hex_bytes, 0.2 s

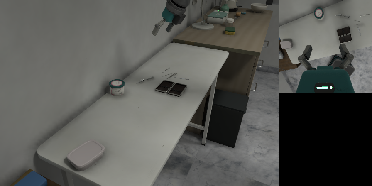R 75 263 857, -40 87 28, 68 7 73, 70. Camera 563, 0 52 86, 100 1 0

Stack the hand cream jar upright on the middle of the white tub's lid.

9B67628768839206C000A
